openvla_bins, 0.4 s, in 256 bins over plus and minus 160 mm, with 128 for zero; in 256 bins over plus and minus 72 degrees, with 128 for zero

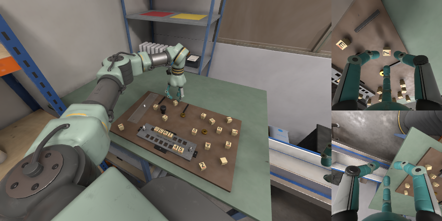R 445 163 342, 0 73 69, -82 -39 42, 38, tips 0 -27 147, 23 14 147, -23 14 147. L 59 -77 751, 0 73 68, 51 -59 63, 39, tips 0 27 147, 24 -14 147, -23 -14 146. Base. Head 38 43. Camera 1437, 0 -73 -69

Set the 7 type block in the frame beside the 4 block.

128 128 128 128 128 128 69 128 128 128 128 128 128 128 128 128 127 128 128 128 128 128 69 128 128 128 128 128 128 128 128 128 128 128 128 128 128
